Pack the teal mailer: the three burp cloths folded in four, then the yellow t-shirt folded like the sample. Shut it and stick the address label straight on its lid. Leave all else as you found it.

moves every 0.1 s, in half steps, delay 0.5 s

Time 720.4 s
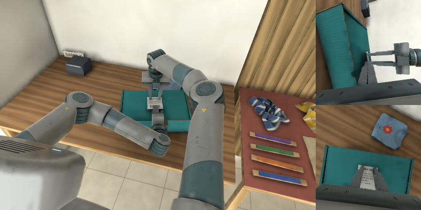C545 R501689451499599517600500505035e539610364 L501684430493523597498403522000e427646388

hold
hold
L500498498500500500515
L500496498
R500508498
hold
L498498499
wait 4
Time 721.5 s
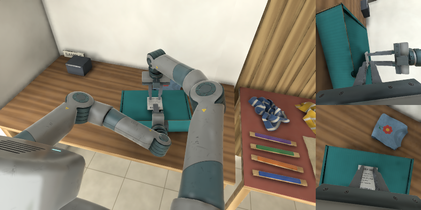C545 R501689451499599517600500505035e539610364 L501684430493523597498403523015e428645388

hold
L500496498
L499496496498500499500
L500496492496500499500
L499498488496500499500
L501498485496500499500e504498499
L500498484e506498499
L500498484496500501500e506498499
L500498484496500501500e502498500
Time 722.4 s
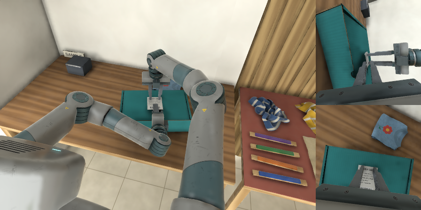C545 R501689451499599517600500505035e539610364 L501683430494523597498403523015e427645389

L500498484496500499500
L500496484494500499500
R500510498 L498498484492500500500
L499496486492500500500
L499494486494500499500
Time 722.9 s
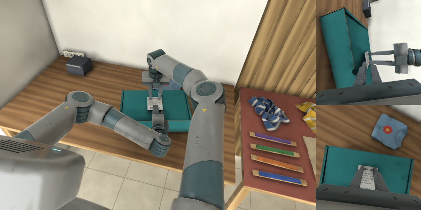C545 R501689451499599517600500506035e539610364 L501683427493526596498403526015e428645388

L501494485494500499500
L501494485494500499500
L501494485494500499500e504490501
L501494485494500499500e505482503
L501494485494500499500e505474505
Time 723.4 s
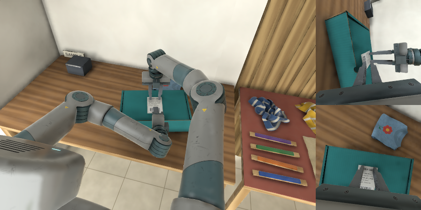C545 R501689451499599517600500506035e539610364 L501683424494531595498405531015e428644389

L500494490494500499500e505480503
Le502488501
R500508498 L499498496
hold
hold
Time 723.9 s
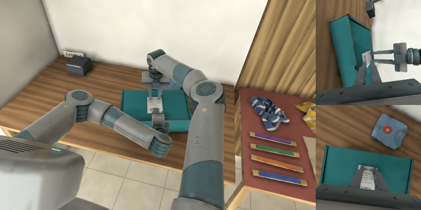C545 R501689451499599517600500506035e539610364 L501682421494535593497406535015e429642389

R500510498
hold
R500508498
L500500500
hold
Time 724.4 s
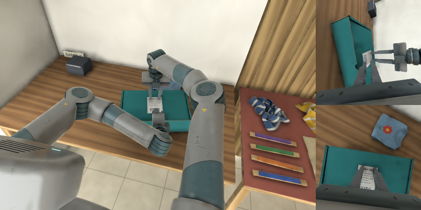C545 R501689451499599517600500506035e539610364 L502681420494537593497407537015e429640389

R500510498
hold
R500508498
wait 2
R500510498 L494492499492504500503
L487482499485508499506
R500508498 L480476501479510499500
L473476500478510501504
L469478501476512502500
R500510498 L467478502476512502503
L466480502475512500500
L462482503475510500506
L458484504473506500500
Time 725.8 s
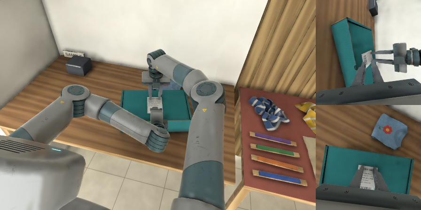C545 R501689451499599517600500506035e539610364 L500679420498545589499411545025e422637392

L452484505471504501507e434478507
L446486507470502503500e430478506
L438486509469500501506e431476504
L432488508470500503500e422484502
L428488509469500501506e426484499
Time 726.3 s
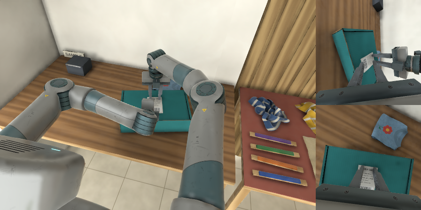C545 R501689451499599517600500506035e540610364 L492675420505560580504420560034e408633394

R500508498 L427488511469500501500
L429490511469500501507
L433492512470500503500
L437494511470500503507
L444498513469496501500
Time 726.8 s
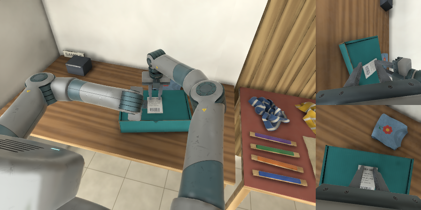C545 R501689451499599517600500506035e539610364 L480672422504576565505435576053e393628395

L450502514469494501507
L455508517471492501500
L456512523471492501507
L459518526471492501500
L462522530471492501508
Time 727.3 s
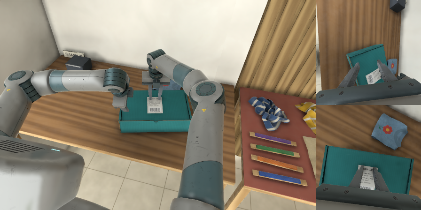C545 R501689451499599517600500506035e540610364 L466671424503589546506454588067e379626394

L466526531473492500500
L469530534473492500507
L471534536473492500500
L475534535473492500500
L483526525482494500500
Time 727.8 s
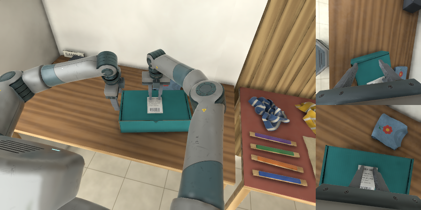C545 R501689451499599517600500506035e540610364 L456673429501597526501474597089e375627393

hold
hold
hold
hold
hold
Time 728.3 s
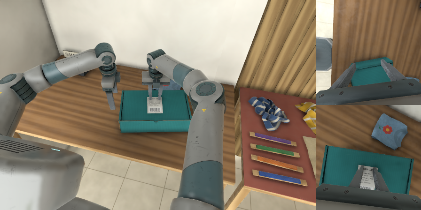C545 R501689451499599517600500506035e540610364 L450680437500600506496494600096e376630393

hold
L502498500
hold
hold
hold
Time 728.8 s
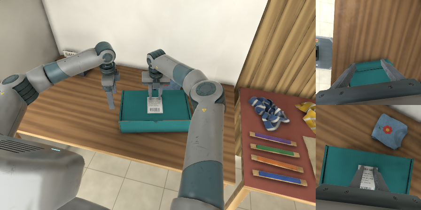C545 R501689451499599517600500506035e540610364 L449681438500600504495496600096e377630393

R500510498
R499510494
R499510488
R500510484
R499510480 L501498498
R501512477
R501512477
R501512477
R501512477
R503512477
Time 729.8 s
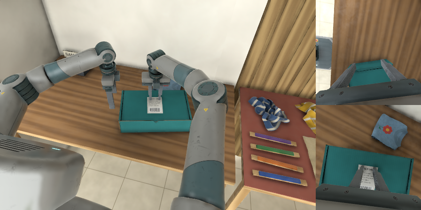C545 R501689450499598518600500506035e542609364 L449681438500600504495496600096e377630393

R503514477
hold
hold
hold
hold
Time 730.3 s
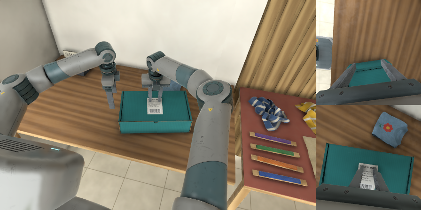C545 R501689447499598518600500506035e545608362 L449681438500600504495496600096e377630393

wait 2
R502512491
R502510491
R502508489
R503508485
R502510481
R501510477
R500510475
R500510475
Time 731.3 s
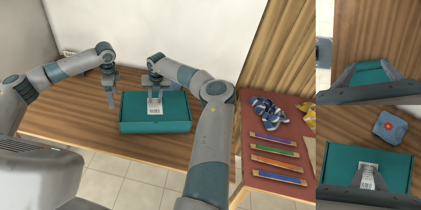C545 R501689446499598518600500506035e546607362 L449681438500600504495496600096e377630393

R503510477
R503510477
R503510477
R501510477
R501510477
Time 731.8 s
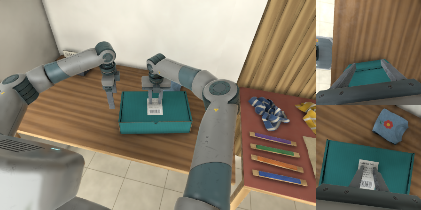C545 R501689442499598518600500506035e549606361 L449681438500600504495496600096e377630393

R501510477
R502510475
R503512477
R503510477
R503510477
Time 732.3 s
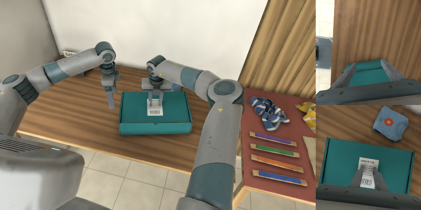C545 R501689439499598518600500506035e552605360 L449681438500600504495496600096e377630393

R500510475
R500512475
R500512475
R502512475
R503510477
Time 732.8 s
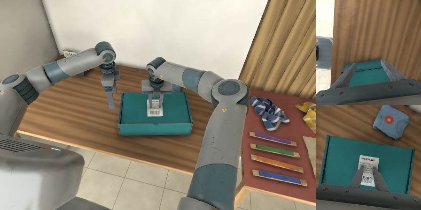C545 R501689436499598518600500506035e554604359 L449681438500600504495496600096e377630393

R503510477
R503510477
R503512477
R502512475
R503510477
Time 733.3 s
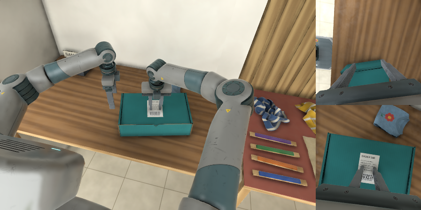C545 R501689432499598518600500506035e557603357 L449681438500600504495496600096e377630393

R502510475
R503510477
R501510479
R500510484
hold
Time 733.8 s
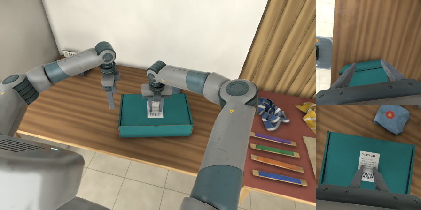C545 R502689429499598518600500506035e559602356 L449681438500600504495496600096e377630393

hold
R500510492
hold
hold
R501510487
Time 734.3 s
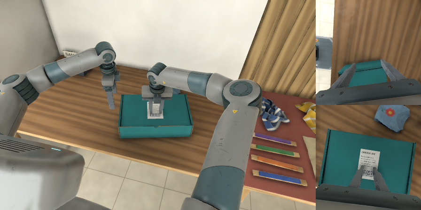C545 R502689427499598518600500506035e560601355 L449681438500600504495496600096e377630393

R500510484
R502510481
R501510479
R501510479
R501510479
R501510479
R501510479
R501510477
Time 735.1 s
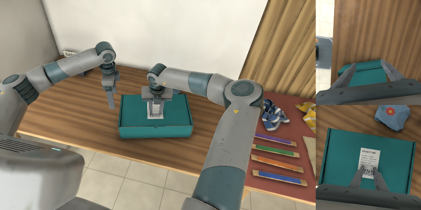C545 R502689425499598518600500506035e561601355 L449681438500600504495496600096e377630393

R501510477
hold
hold
hold
hold
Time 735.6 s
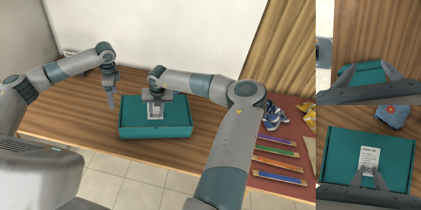C545 R502689422499598518600500506035e563600354 L449681438500600504495496600096e377630393

hold
R500492492
R500474492498500500503
R501462494
R501456498500498500505
R506466499498486499500
R513474501498472499504
R522478505497462497500
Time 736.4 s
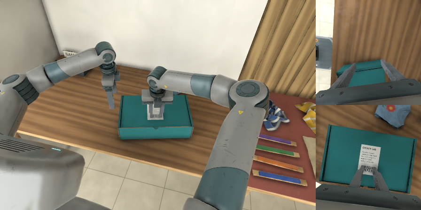C545 R502689420499598517600500506035e564600353 L449681438500600504495496600096e377630393

R532480507497458497505
R543482508497456497500
R552484512497456497505
R561484514495456497500
R563486516495456495504
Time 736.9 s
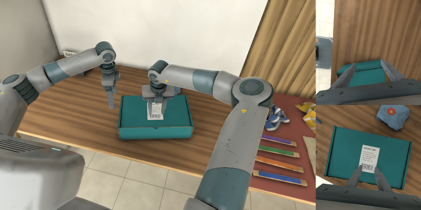C545 R504682420498599516598499518047e566597352 L449681438500600504495496600096e377630393

R565488515497454495500
R565490515497454495505
R561492514497456497500
R559494513497456497505
R556498511497456497500 L499498496
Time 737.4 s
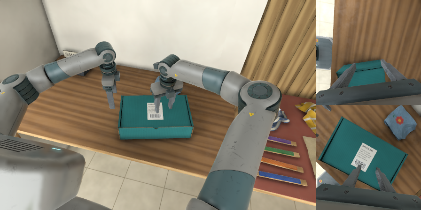C545 R513679423496599512589498545061e570599349 L449681438500600504495496600096e377630393

R556500511497458497505 L500498492498500500500
R556500511497458497500 L499500488
R558502511497458495505 L500500484
R558504511497458495500 L499502480498500500500
R558506511497458495505 L500500475
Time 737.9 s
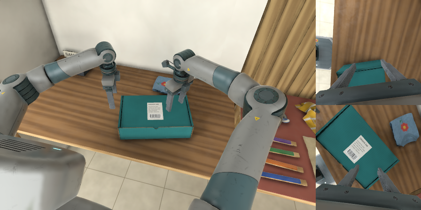C545 R526677427495600508569497572071e574602348 L450681438500600504495496600096e377630393

R556508509497458497500e492512508 L500502473
R554510510497458497505 L502502473498500500500
R549510507497458497500 L502502475
R541510507497458495505 L503502477496500501500
R532512505497458495500 L502504481
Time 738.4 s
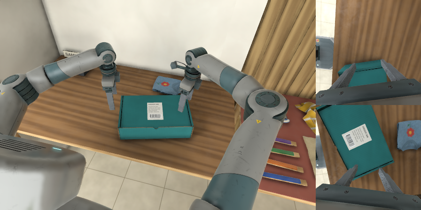C545 R539678429496600504544498590086e574605348 L450682435500600503495497600096e376630393

R521514503497460495500 L503506485
R512520499499472496500 L505510488
R503524497500484498500 L506514490500498498500
R499532496500492500500 L506524492
R497538497 L506534492
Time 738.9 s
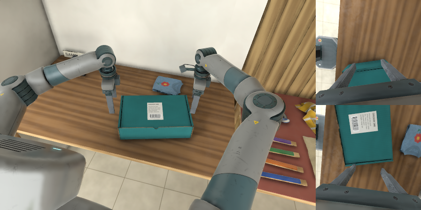C545 R549680432498600500515500599096e573607349 L450682430499600501495499600096e375632393

R495548497500496500500 L507544494
R493554497 L509550494
R491558498500496500500 L509556494e508522498
R489558496500496500500 L509556494e510524498
R491542496 L505538497
